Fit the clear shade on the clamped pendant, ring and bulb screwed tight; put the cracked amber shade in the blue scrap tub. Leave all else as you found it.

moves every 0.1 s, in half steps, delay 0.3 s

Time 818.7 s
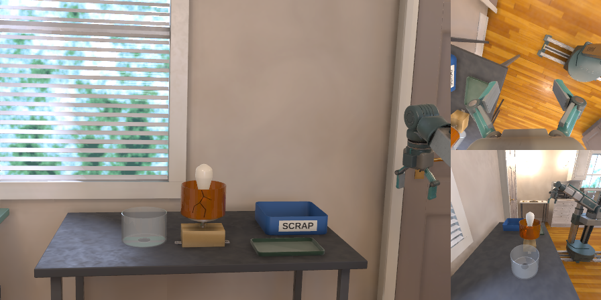C508 R641580611507599515554509416096e643535581

hold
B500497500
B500488500
B500476500
B500464500
B500454500
B500447500
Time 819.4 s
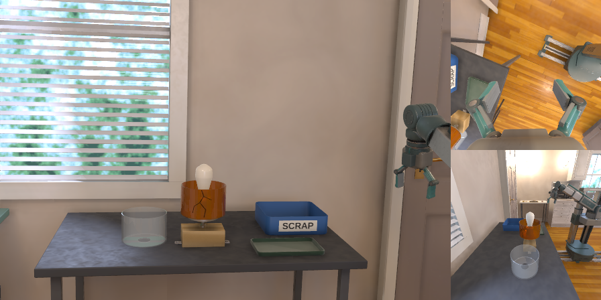C508 R640580614506599515554510416096e643535583

B500441499
B500437499
B500435500
B500436500
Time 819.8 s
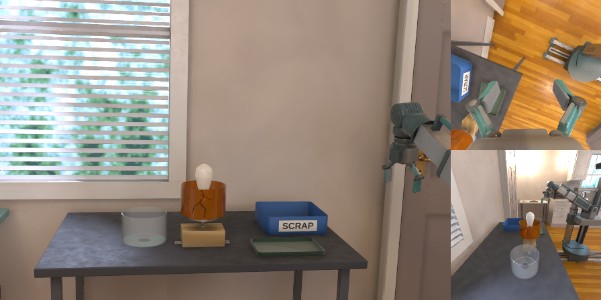C508 R637580635506599515554509416096e640535602

B500440500
B500446500
B500453500
B500461499
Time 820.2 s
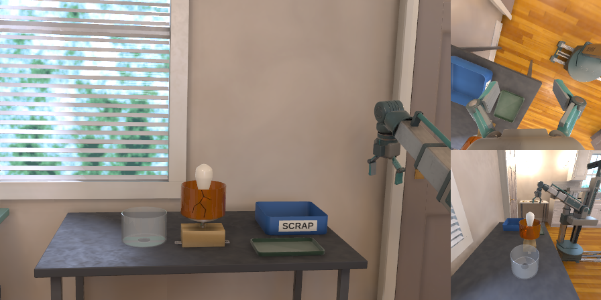C508 R634580663507599515553509416096e637535630

B500472500
B500484500
hold
hold
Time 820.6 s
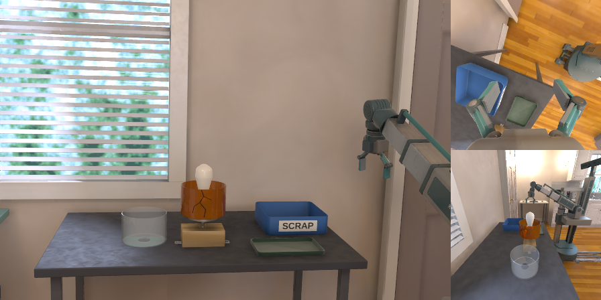C508 R631580683507599515553509416096e634535651

hold
hold
hold
hold
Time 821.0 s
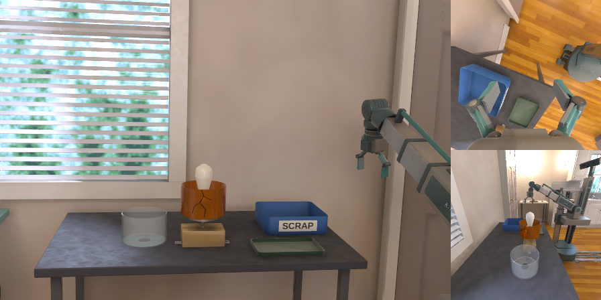C508 R631580685507599515553509416096e633535655

R485498501501510502500
R464496500500522504500
R428494504501544506500
R395490505501566511500
R368488505502582512500
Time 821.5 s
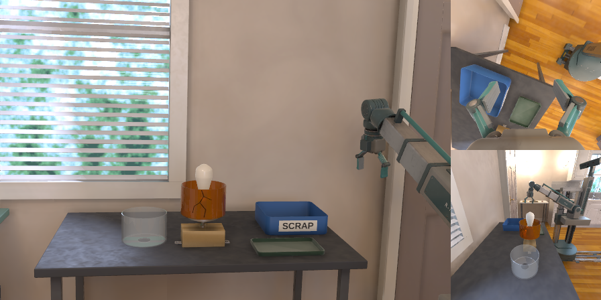C508 R630580685506599515551510415096e633535655

R352486506501592515500
R345486506501598515500
R344484507501600515500
R343484502501602515500
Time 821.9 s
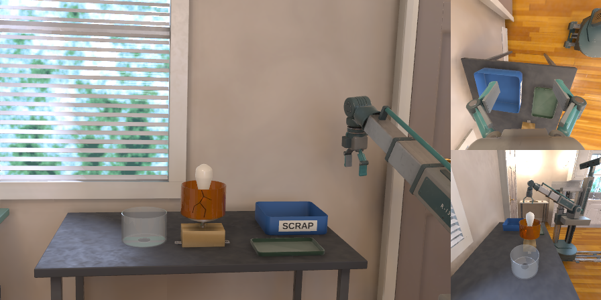C508 R613579686506599514517512402096e620534657

R343484496500602513500
R343486489500604513500
R344486481500606513500
R346484476500606513500
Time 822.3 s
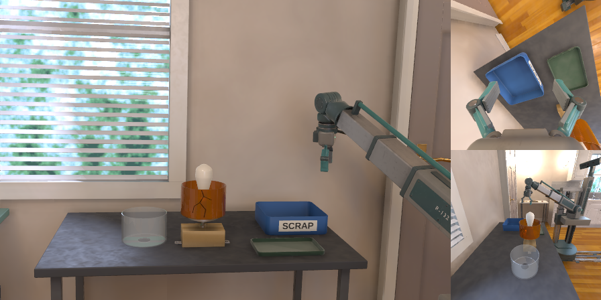C508 R588576687505599511462512408096e599531660

R344484473500606513500
R344484473499608512500
R344484473498608510500
R346484472498608510500
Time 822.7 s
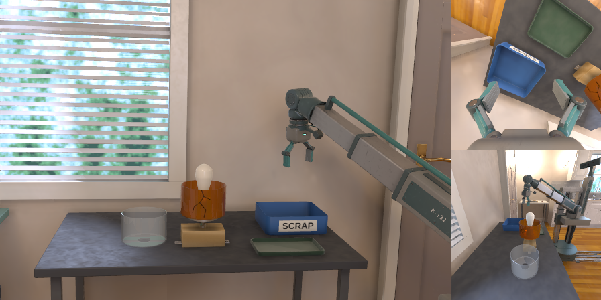C508 R563574684504600509417508445096e576528661

R346484472498608510500
R346484467498610510500
R347484462497614508500
R349484456497618508500
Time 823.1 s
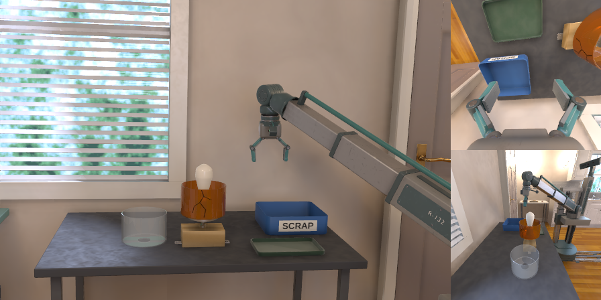C508 R538571680503600506400503501096e554525660

R351482451497622506500
R353482447497624506500
R358484447497624506500
R377498453497618504500
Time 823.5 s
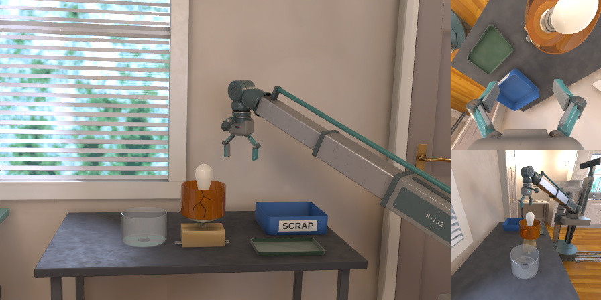C508 R513568674502600503420499560096e532522657

R399514462497608504500
R433540476499594503500
R463562485499582503500
R486574494498570501500
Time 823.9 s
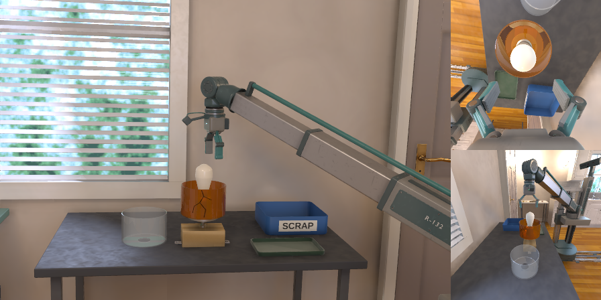C508 R491567666501600501475499597096e511519652

R495574498498562501500
R497562499500548500500
R500546500500534500500
R500526500500520500500
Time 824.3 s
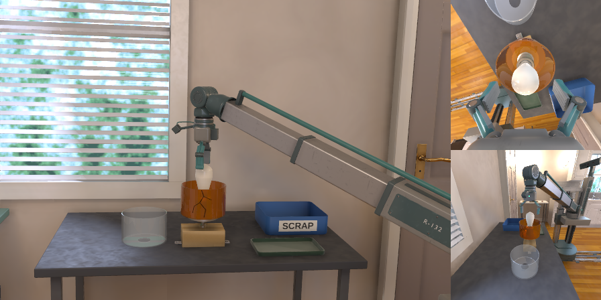C508 R485576663500600500520500598096e504526649

hold
hold
hold
hold
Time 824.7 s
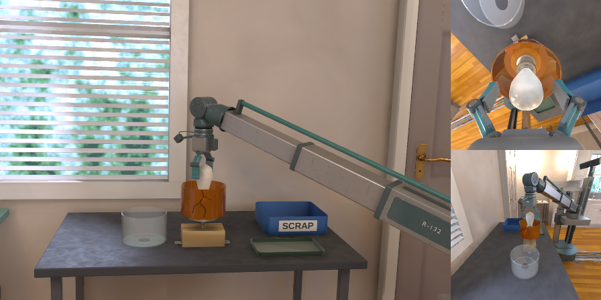C508 R484583663500600500538500592096e504534649

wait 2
R506500499500500500472
R509498500
R509498500
hold
R502500499
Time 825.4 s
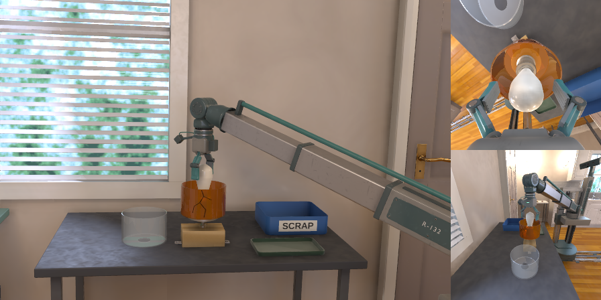C508 R485584663500600500539500592096e504534649

R502500499500500500472
hold
R500500500
hold
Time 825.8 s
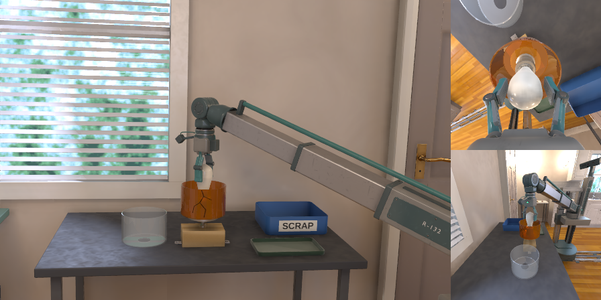C508 R486583663500600500539500592066e505534649

hold
R501502502502500499492
hold
hold
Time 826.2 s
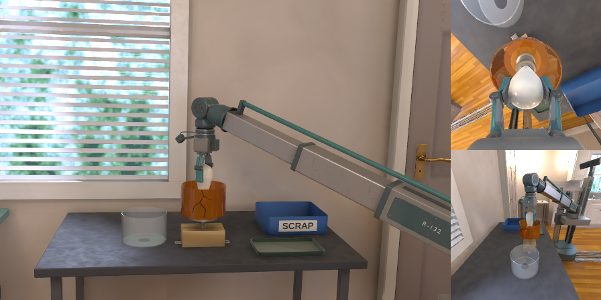C508 R486583663500600500539500592054e505534649

hold
R501500502500452500500
R501498502500402500500
R501496502500360500500
R501494502500342500500
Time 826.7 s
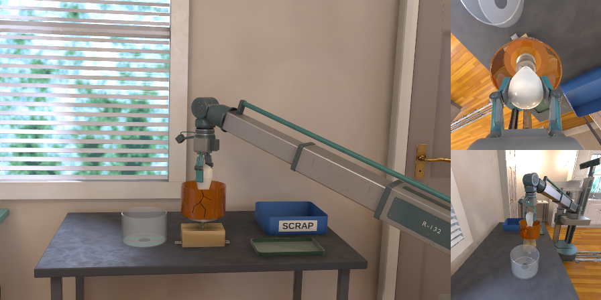C508 R486583663500600500538500592054e505534649

R501492502501338502500
R501492502501338502500
R501492502501336502500
R501492502500336500500
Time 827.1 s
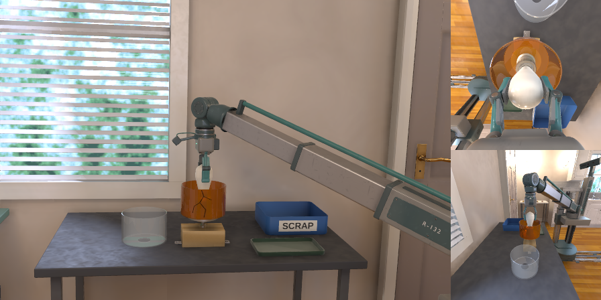C508 R486583663500600500468500595054e505534649

R501492502500336500500
R501492502501336502500
R501492502501336502500
R499492503500338500500
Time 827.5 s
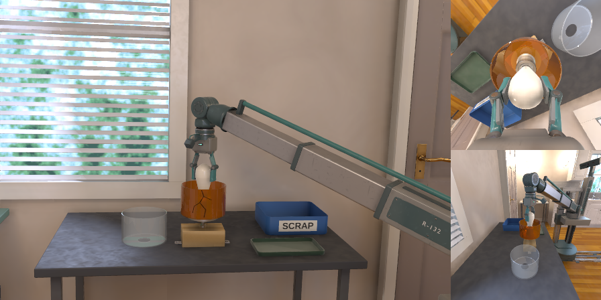C508 R486583663500600500406500534054e505534649

R499492503500338500500
R499492503500338500500
R499492503498336501500
R499492503498336501500
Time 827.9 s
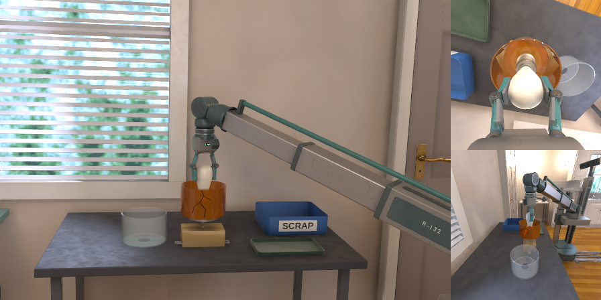C508 R486583663500600500415500448054e505534649

R499492503498336501500
R499492503498336501500
R501492502498336501500
R501492502498336501500
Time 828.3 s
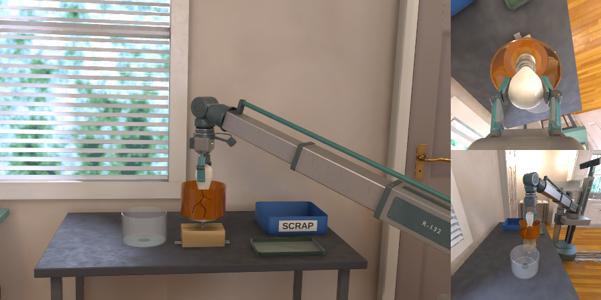C508 R486583663501600500488500401054e505534649

R501492502498338501500
R501492502498338501500
R501492502499336498500
R501492502500336500500
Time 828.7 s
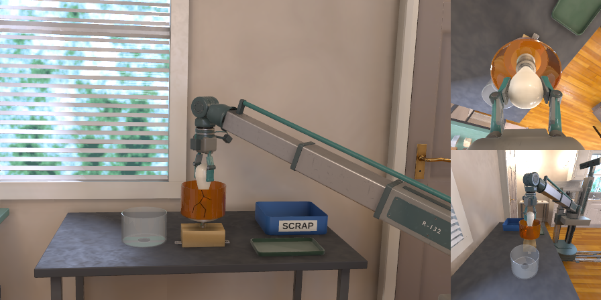C508 R486583663500600501570500429054e505533649

R501492502500336500500
R501492502500346500500
R501494502500386500500
hold
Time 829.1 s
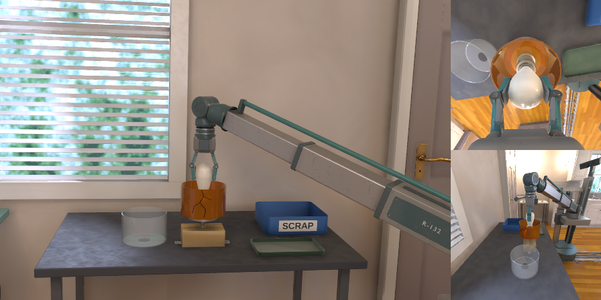C508 R486582663500600500600500510054e505533649

hold
R501494502
hold
hold
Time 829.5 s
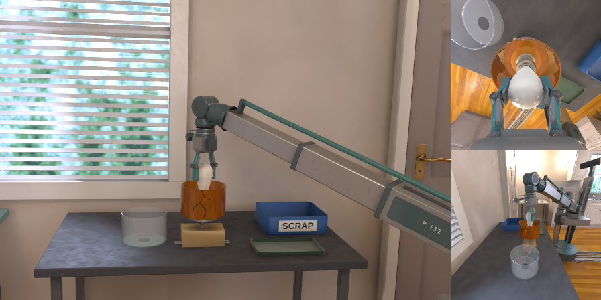C508 R486582663500600500578500563054e505533649

hold
R501494502502498499511
hold
hold
hold
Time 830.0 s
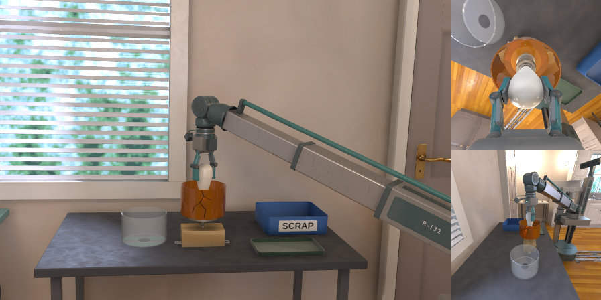C508 R486582663500600500576500565054e505533649

R499500498500526500500
R500502500500574500500
R500502500500620500500
R500504500500646500500
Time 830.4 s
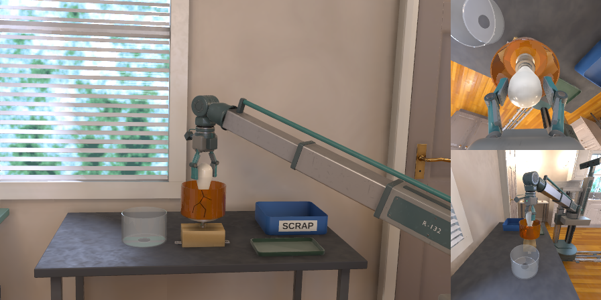C508 R486582663500600500576500565065e505533649

R500504500500656500500
R500504500500660500500
R500504500500660500500
R500502500500662500500
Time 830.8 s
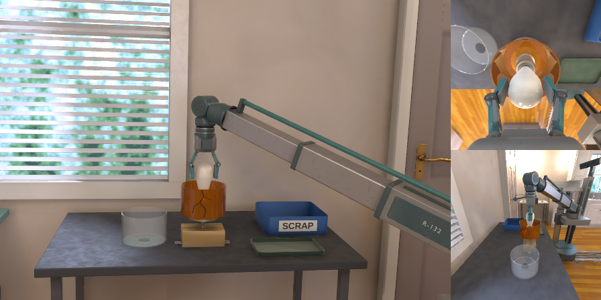C508 R486582663500600500600500508065e505533649

R500500500500662500500
R500500500500662500500
R500500500500662500500
R500500500500662500500
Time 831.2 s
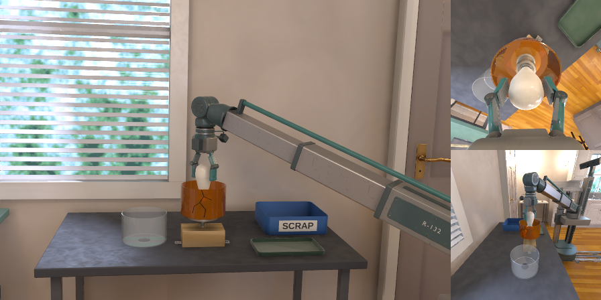C508 R486582663500600500569500428065e505533649

R500500500500662500500
R500500500500662500500
R500500500500662500500
R500500500500662500500
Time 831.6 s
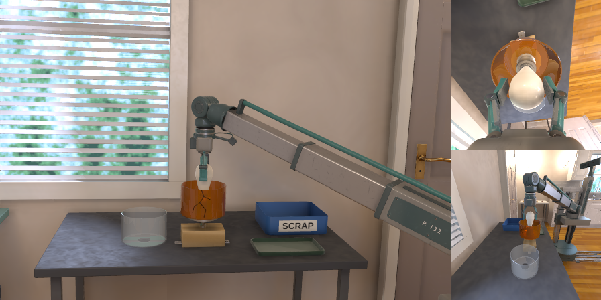C508 R486582663500600500486500401065e505533649

R500500500500660500500
R500500500500660500500
R500500500500662500500
R500500500500662500500
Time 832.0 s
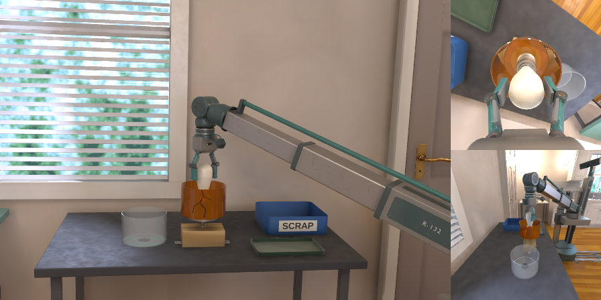C508 R486582663500600500414500449065e505533649

R500500500500662500500
R500500500500662500500
R500500500500662500500
R500500500500662500500
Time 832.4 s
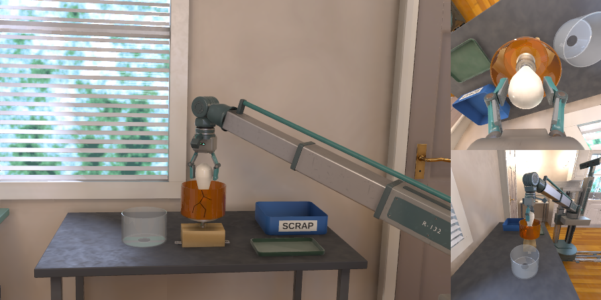C508 R486582663500600500406500535065e505533649

R500500500500662500500
R500500500500662500500
R500500500500634500500
R500500500500586500500
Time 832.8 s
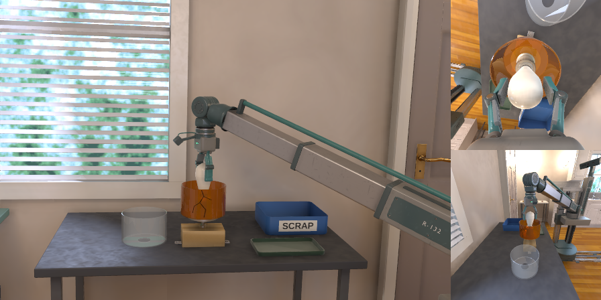C508 R486582663500600500469500595065e505533649

R500500500500542500483
hold
hold
hold
